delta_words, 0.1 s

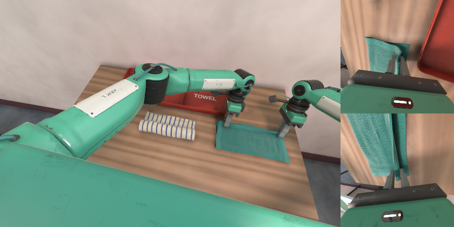R 484 639 336, -8 93 -35, 21 36 91, 16. L 256 642 388, -9 93 -36, 23 37 90, 12. Base. Head 14 55. Camera 673, 0 83 56, 100 0 0

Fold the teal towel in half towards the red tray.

R up 2 away 2 tipaway 4 tipright 1 open 30 L up 1 away 1 tipaway 4 tipright 1 open 24 B500500500
